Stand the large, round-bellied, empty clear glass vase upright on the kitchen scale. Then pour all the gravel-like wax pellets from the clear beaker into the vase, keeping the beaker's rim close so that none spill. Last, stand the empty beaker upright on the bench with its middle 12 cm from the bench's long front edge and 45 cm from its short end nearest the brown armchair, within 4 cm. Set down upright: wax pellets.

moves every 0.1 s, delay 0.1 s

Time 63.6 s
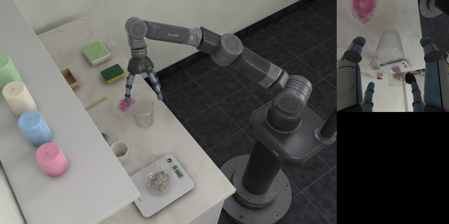C554 R470754461506587451576465446150t500414647i586500647m500586647r414500647e551733495

R519473511
R520474512
R520476512500500500500
R519478513
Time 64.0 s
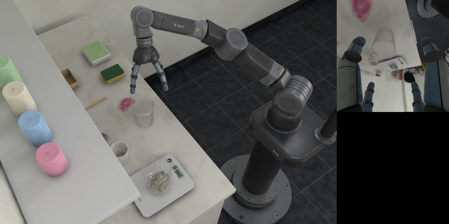C554 R476745465505587451576465446150t500414647i586500647m500586647r414500647e556728499

R518482513
R517485512
R515488509
R512489507
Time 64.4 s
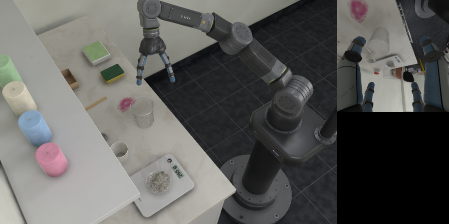C554 R482739469505587451576465446150t500414647i586500647m500586647r414500647e560726504

R509493505
R506496504
R504498502
hold
